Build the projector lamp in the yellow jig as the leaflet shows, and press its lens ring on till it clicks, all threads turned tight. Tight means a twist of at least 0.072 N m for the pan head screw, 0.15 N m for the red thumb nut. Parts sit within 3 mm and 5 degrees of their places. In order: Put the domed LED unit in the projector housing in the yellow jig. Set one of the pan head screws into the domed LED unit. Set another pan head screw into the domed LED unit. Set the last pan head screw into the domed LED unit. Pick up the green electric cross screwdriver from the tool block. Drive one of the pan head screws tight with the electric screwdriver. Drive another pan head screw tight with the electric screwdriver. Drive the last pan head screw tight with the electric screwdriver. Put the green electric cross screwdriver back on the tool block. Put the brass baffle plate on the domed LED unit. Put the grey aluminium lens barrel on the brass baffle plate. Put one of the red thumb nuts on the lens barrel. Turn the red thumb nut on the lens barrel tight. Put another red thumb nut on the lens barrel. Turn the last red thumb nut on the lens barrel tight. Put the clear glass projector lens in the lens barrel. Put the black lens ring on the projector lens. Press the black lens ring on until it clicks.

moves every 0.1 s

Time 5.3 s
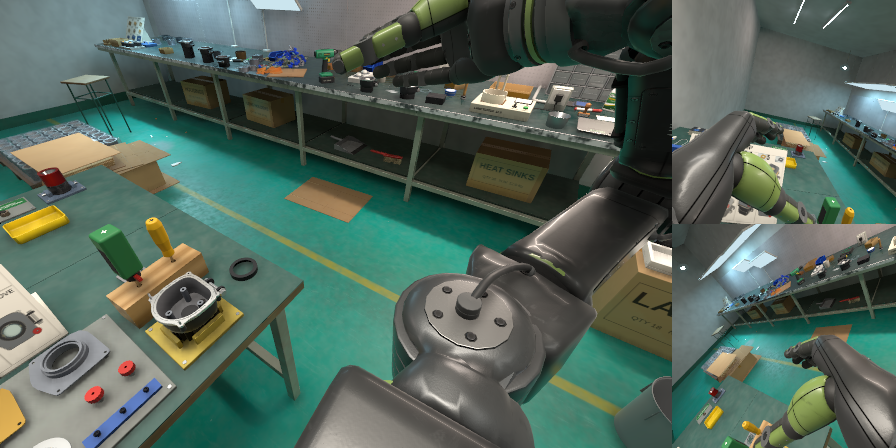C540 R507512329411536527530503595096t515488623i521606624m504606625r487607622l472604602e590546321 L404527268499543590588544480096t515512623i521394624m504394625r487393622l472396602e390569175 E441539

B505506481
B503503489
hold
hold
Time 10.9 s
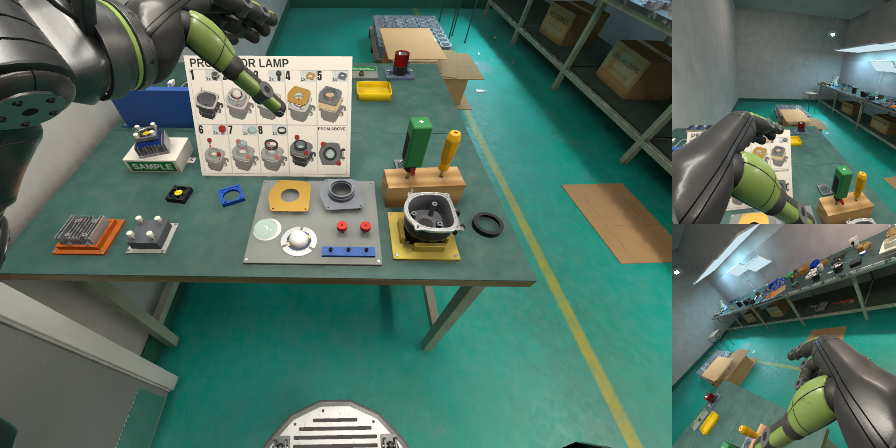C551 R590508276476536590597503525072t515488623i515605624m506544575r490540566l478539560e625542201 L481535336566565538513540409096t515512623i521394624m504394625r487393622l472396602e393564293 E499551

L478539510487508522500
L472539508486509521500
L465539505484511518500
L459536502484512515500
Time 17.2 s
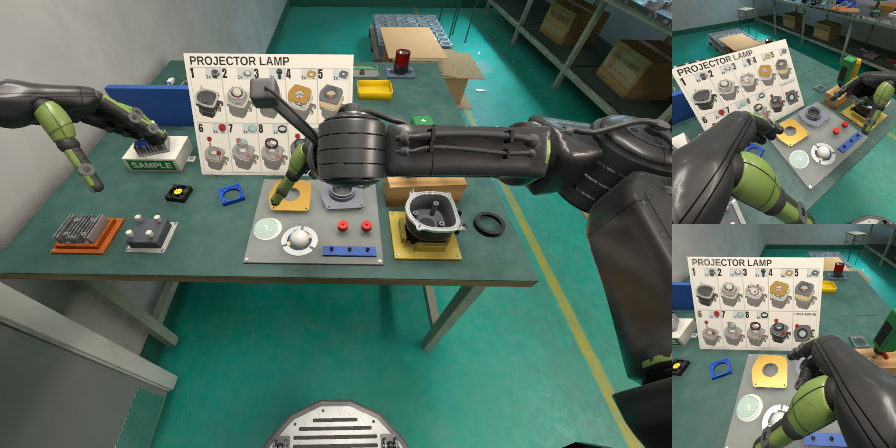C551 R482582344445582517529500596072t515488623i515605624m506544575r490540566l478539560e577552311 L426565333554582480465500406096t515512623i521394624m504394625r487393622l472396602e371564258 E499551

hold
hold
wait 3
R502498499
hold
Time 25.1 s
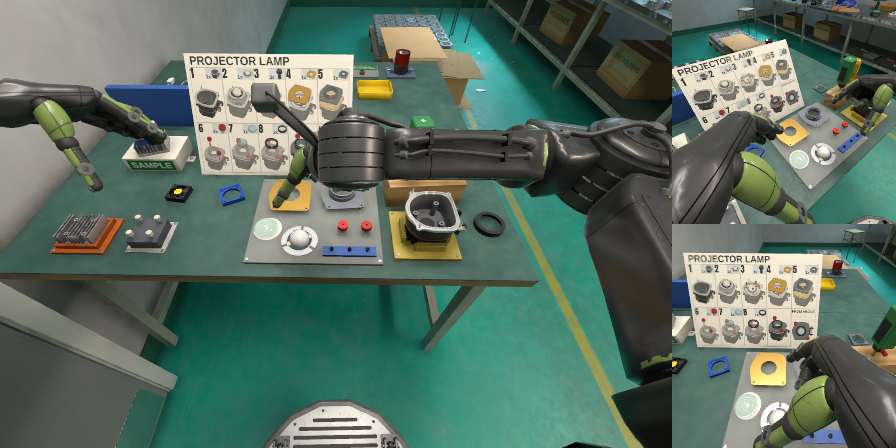C551 R482584344445582517529500596062t515493624i515596625m506544575r490540566l478539560e577553311 L426565333554582480465500406096t515512623i521394624m504394625r487393622l472396602e371564258 E499551

R499529503t500513501i500485501
R499538504t500510500i500496500e497519499
R499547504501500500500t500509500i500496500e499525497
R499550505t500511500i501485499m500500499r500500499l500501499e497528496
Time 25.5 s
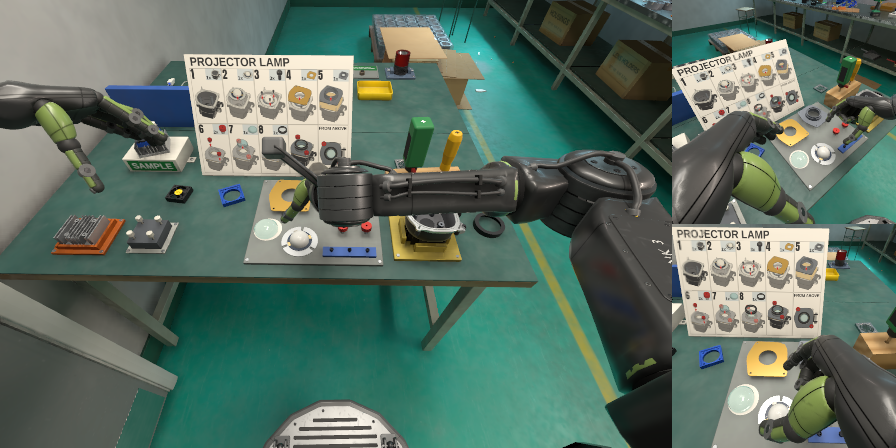C551 R481603346445582517529500596044t515506625i515586626m506544575r490540566l478539560e577562311 L426566333554582480465500406096t515512623i521394624m504394625r487393622l472396602e371564258 E499551

R498549504t500502500i500498500m500499500r499500500l501500500e496527496
R499543504500499500500t500510499i500491499m500500499r500500499
R500532502t500498499i500507500m500500501r500500501
R501522501i500505500
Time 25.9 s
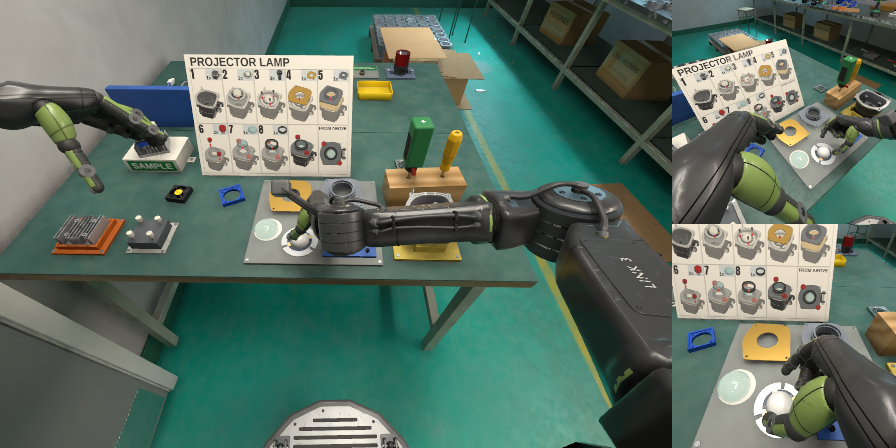C551 R481620348445582516528500596035t515512624i515581625m506544574r490540566l479539560e575573309 L426565333554582480465500406096t515512623i521394624m504394625r487393622l472396602e371564258 E499551

R501511500t500495500
hold
Rm500500499
hold
R501500499
R501507499501500500500
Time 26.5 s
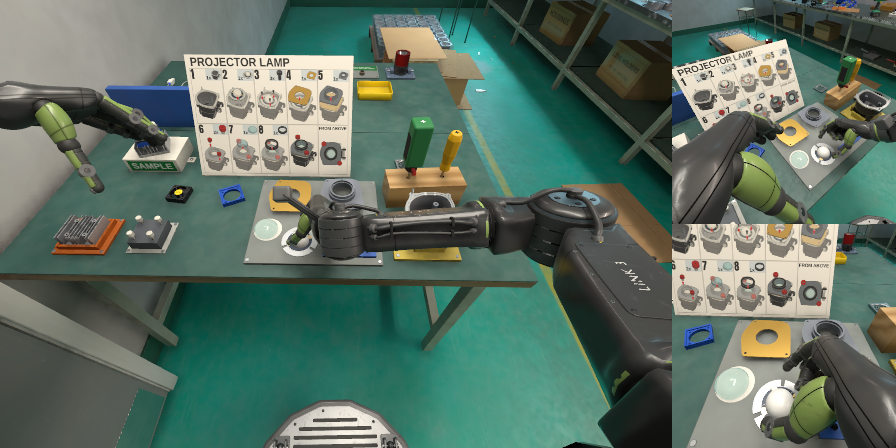C551 R481622348445582517528499596041t515508624i515585626m506544574r490540567l479539560e575575308 L426565333554582480465500406096t515512623i521394624m504394625r487393622l472396602e371564258 E499551

R501515500e496506499
R501519500
R501518500500501499500
R501514499
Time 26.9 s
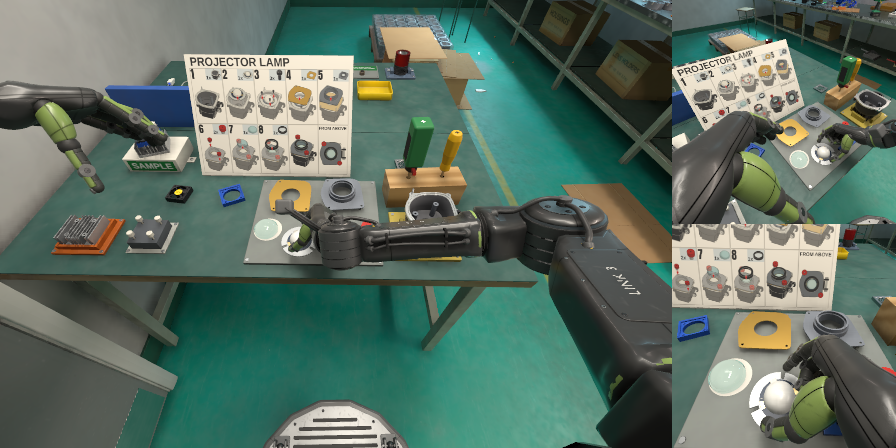C551 R481630349446582517529499596041t515508624i515585626m506544574r490540567l479539560e574578307 L426565333554582480465500406096t515512623i521394624m504394625r487393622l472396602e371564258 E499551

R501509499500500500500
R501504499
hold
hold
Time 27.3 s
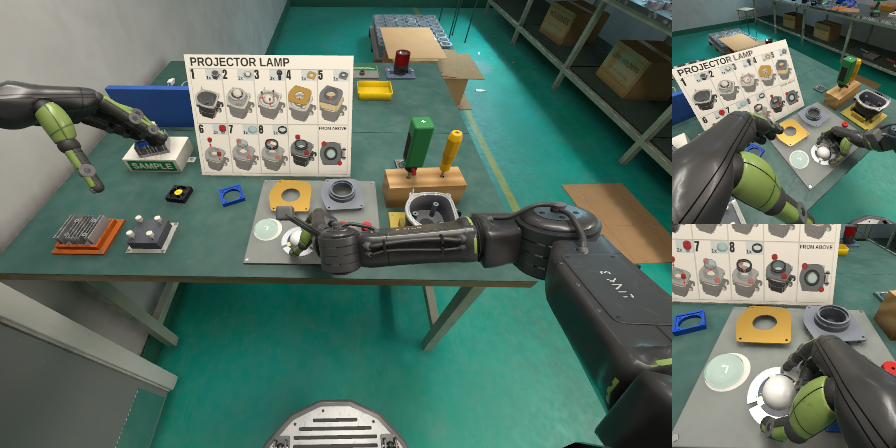C551 R481632349446583517529499596041t515508624i515585626m506544574r490540567l479539560e574580306 L426565333554582480465500406096t515512623i521394624m504394625r487393622l472396602e371564258 E499551

Rt500505500i500495500
hold
hold
Rt500503500i500495500
Rt500503500i500495500
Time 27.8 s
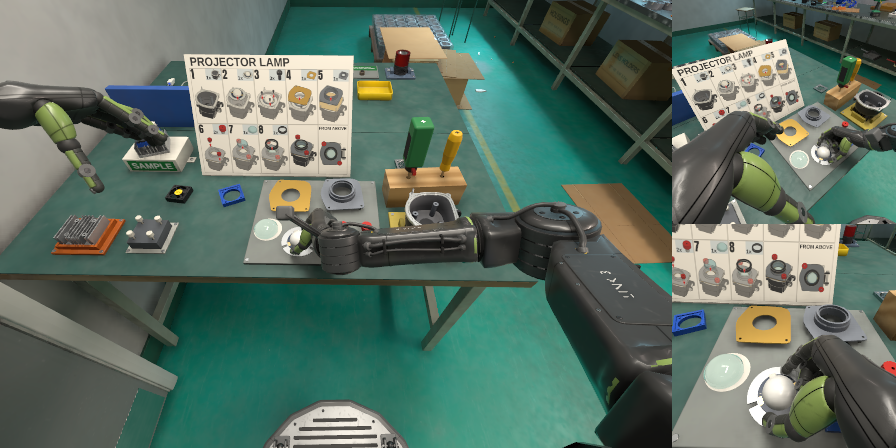C551 R481632349446583517529499596034t515513624i515580626m506544574r490540567l479539560e574580306 L426565333554582480465500406096t515512623i521394624m504394625r487393622l472396602e371564258 E499551

Rt500503500i500495500
Rt500504500i500495500
Rt500504500i500495500
Rt500504500i500495500
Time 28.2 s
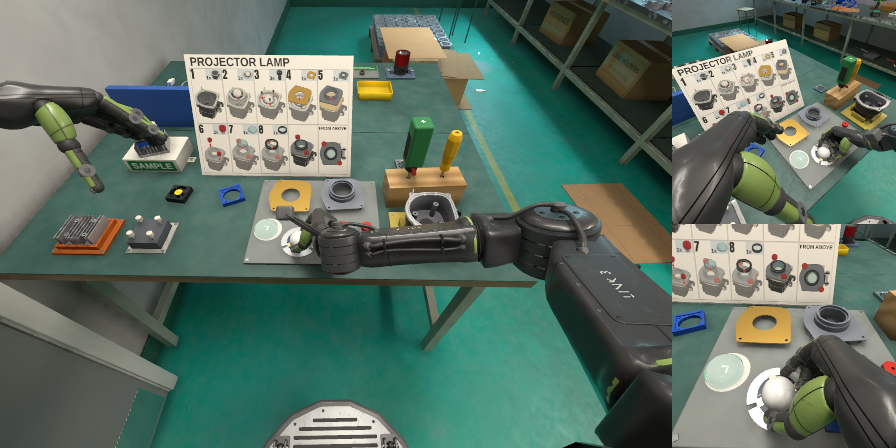C551 R481632349446583517529499596026t515517624i515574626m506544574r490540567l479539560e574580306 L426565333554582480465500406096t515512623i521394624m504394625r487393622l472396602e371564258 E499551

Rt500504500i500495500
Rt500501500i500498500
Rt500505499i500494499m500500499r500500499l500501499
Rt501510498i501490497m500500497r500500497l500500497
Rt501512498i501488497
Rt501513498i501488497m500500497r500500497l501500497
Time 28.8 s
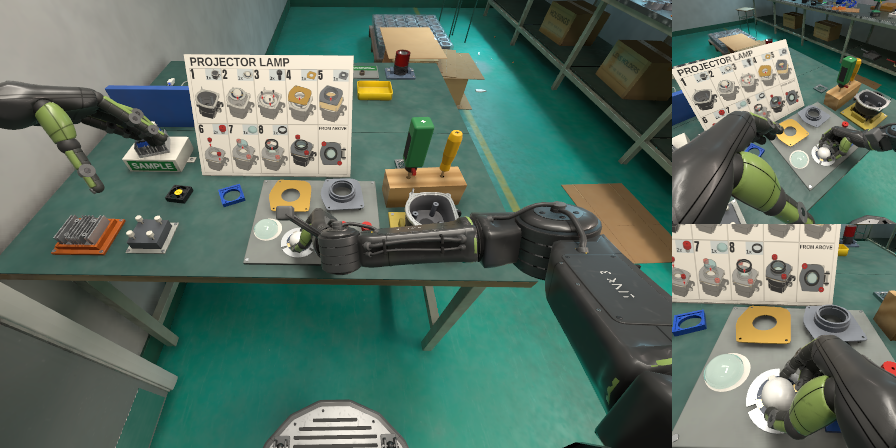C551 R481632349446583517529499596023t515519624i515571625m506544571r490540564l479539557e574580306 L426565333554582480465500406096t515512623i521394624m504394625r487393622l472396602e371564258 E499551

Rt500509499i500492499m500500497r500500497l501501497
R501498499t500506499i500495499m500500497r500500497
R501492499m500500497r500500497l500500498
R503484500i501494499m500500497r500501498l500501498
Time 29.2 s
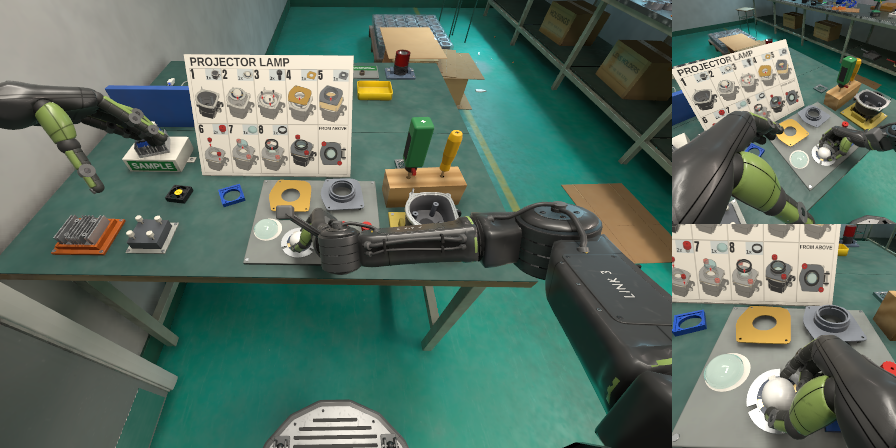C551 R481631349446583517529499596024t515519624i515571625m506544568r490540561l479540554e574580307 L426565333554582480465500406096t515512623i521394624m504394625r487393622l472396602e371564258 E499551

R513478501501502500500m500501498e510487502
R525475501500504500500e519483500
R536474502500506500500t501508499i501492499r499501499e528484496
R542474502500507500500t501509499i501491499m500500499r499501498e532483493
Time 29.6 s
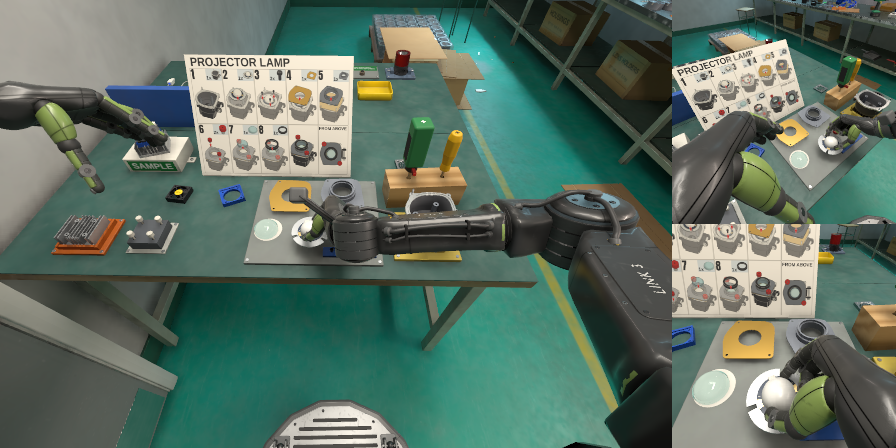C551 R490622350447583520534498594024t515519624i515571625m506544566r490541559l479541553e582573306 L426565333554582480465500406096t515512623i521394624m504394625r487393622l472396602e371564258 E499551

R544475502500508500500t501511498i501490498m500500498l500501499e533484490
R544474503500508500500t501512498i501489497r500501498l500501498e532484488
R544475503500508500500t501513498i502487497m500501498r500501498e532484486
R544475503500507500500t501514497l500500499e532483484
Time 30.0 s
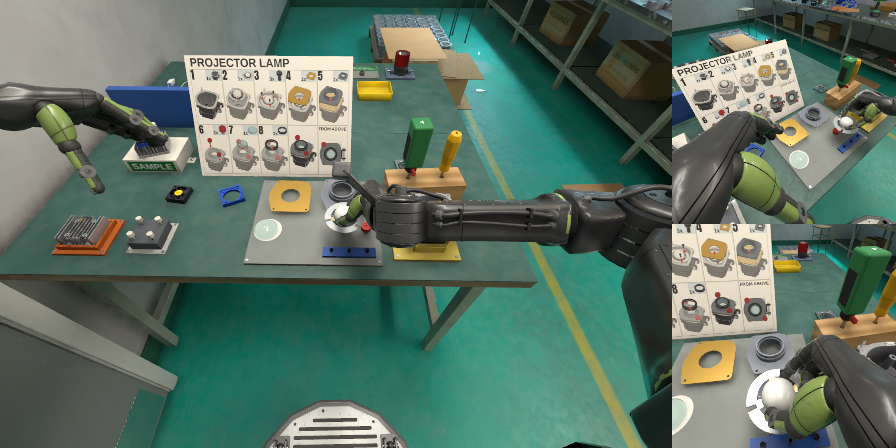C551 R509611351450582527545499589023t515519624i515570625m506545564r490542557l478542551e596567301 L426566333554582480465500406096t515512623i521394624m504394625r487393622l472396602e371564258 E499551

R546479502500508500500r500501499e532485481
R548483502500508500500e531487478
R549488503500508500500t501513498i501487497e529489476
R549493503500508500500
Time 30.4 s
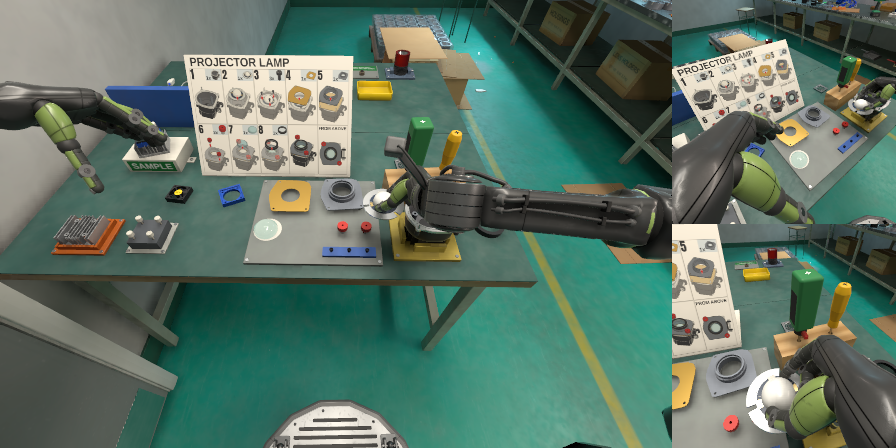C551 R529604352453582532555499583023t515520624i516571625m506545563r490543556l478542551e610561291 L426565333554582480465500406096t515512623i521394624m504394625r487393622l472396602e371564258 E499551

R549497503500509500500
R548500503500509500500
R540505502500507499500t501509499i501491499
R530510501500505499500t501506499i500495499
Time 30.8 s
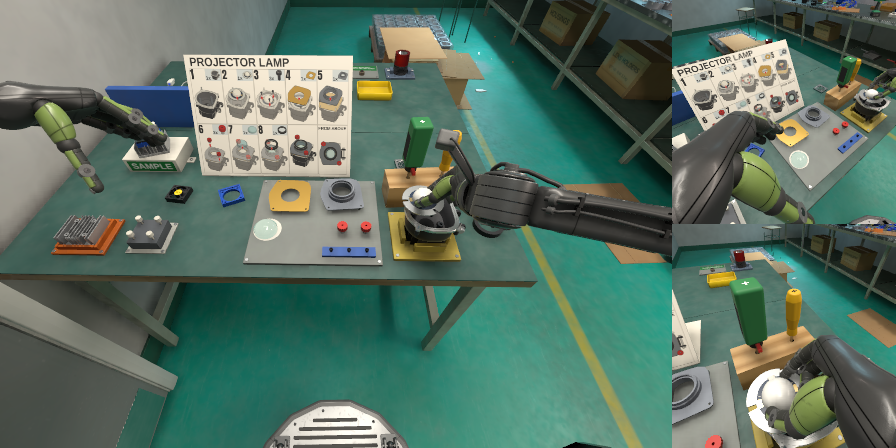C551 R548604354458582538565499576024t515520624i515571625m506545563r490543556l478542551e619560280 L425565334554582480465500406096t515512623i521394624m504394625r487393622l472396602e370564258 E499551

R516513500500503500500m500499501r500500501l501500501e505502492
R506513500m500499502e501502498
R500508499i501493499r500499502l501499502e499502501
R500503499
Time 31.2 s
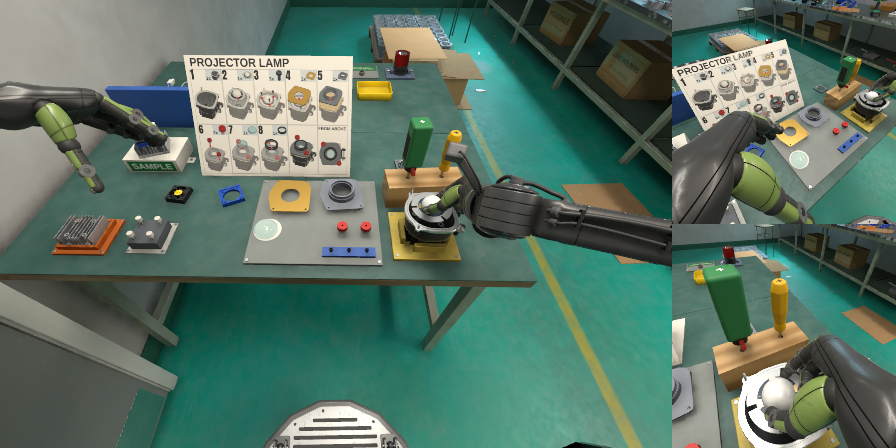C551 R553610354458582539567499574024t515519624i515571625m506544565r490542557l479541552e621561278 L425566334554582480465500406096t515512623i521394624m504394625r487393622l472396602e370564258 E499551

hold
hold
R502502497501500500500
R502506495501501501500
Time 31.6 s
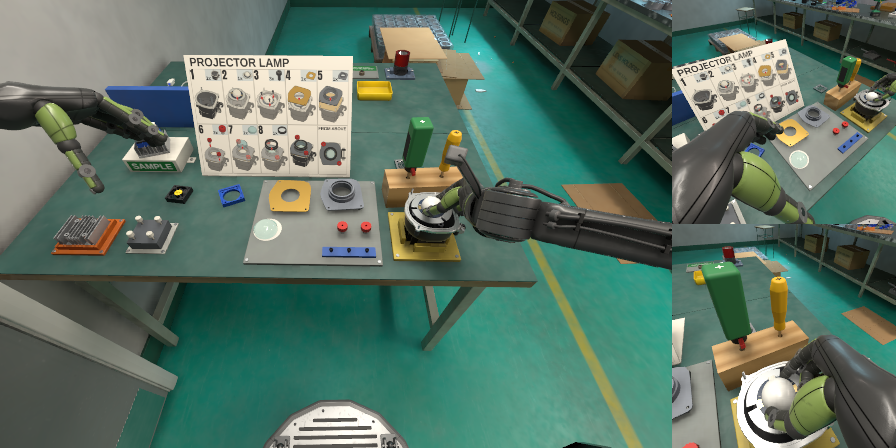C551 R553611354459582539567498574024t515519624i515571626m506544565r490542558l479541553e621561278 L425565334554582480465500406096t515512623i521394624m504394625r487393622l472396602e370564258 E499551

R501507496501501501500
R501505498
hold
hold
